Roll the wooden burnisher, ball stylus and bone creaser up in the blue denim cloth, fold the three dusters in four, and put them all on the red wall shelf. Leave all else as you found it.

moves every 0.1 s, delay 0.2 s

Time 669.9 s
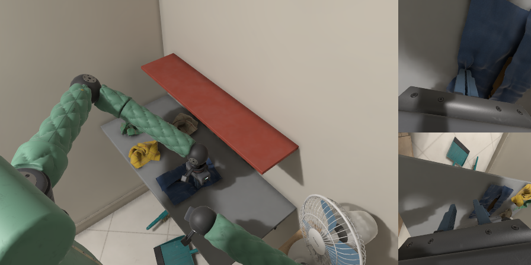C546 R497765392495587548410475535040e586690279 L495790447500600498437502578002e385684484

L494478505494501495500
L492479509494500495500
L491480511494500495500
L490482512494500496500
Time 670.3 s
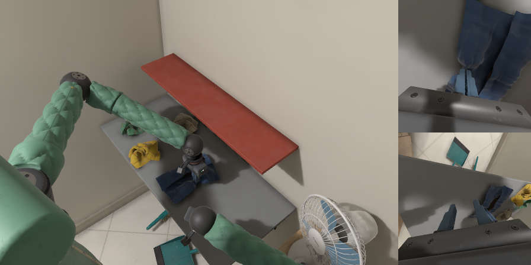C546 R497764392495587548410475535040e586690278 L492781449507599491438511578002e376681484

L489485513494500496500
L488488514494500495500
L487491515494500495500e480496497
L486493517494500495500e481495497
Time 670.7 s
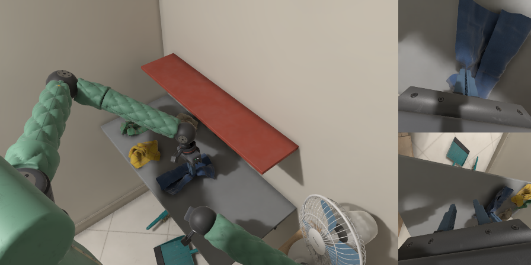C546 R497764392495587548410475535040e586690278 L488775455513598483439522576002e365679483

L486496517494500495500
L486500516493500494500
L487503515492500494500
L488506513493500495500
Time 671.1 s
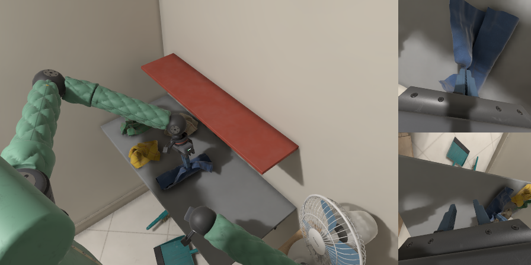C546 R497764392495587548410475535040e586690278 L482773462521594474441533574002e354676481

L491506510494500495500
L494505506496500496500
L496502503497500498500
L498500500
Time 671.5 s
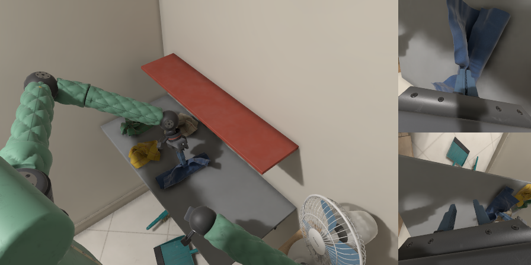C546 R497764392495587548410475535040e586690278 L478776468528589465444545570002e347677478

L499499499
hold
hold
hold
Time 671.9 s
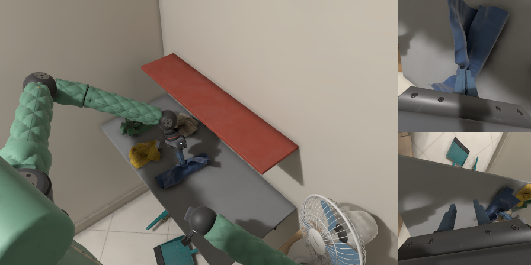C546 R497764392495587548410475535040e587690278 L477777469529588463444547569002e345678478

hold
hold
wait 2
L499499498499500499500
L498500499498500498500
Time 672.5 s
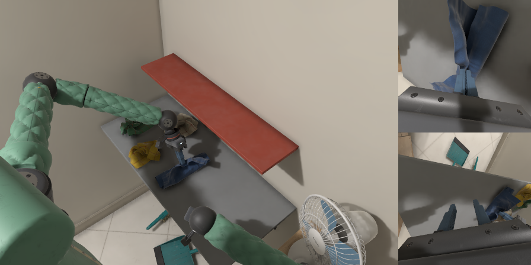C546 R497764392495587548410475535040e586690278 L477777469529589463444547569002e345678478

L497501502495499495500
L497502503493499493500
L496504504491500492500
L495504504490500492500
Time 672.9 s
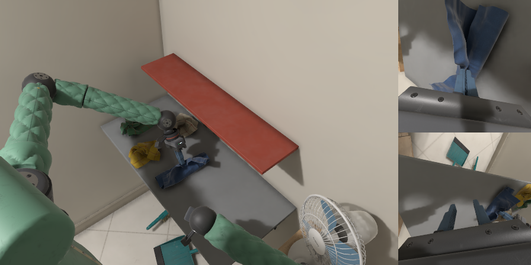C546 R497764392495587548410475535040e586690278 L477777469531586460446551567002e344678478

L495505505489500492500
L496505505489500491500
L496505504490500492500
L496505503491499493500
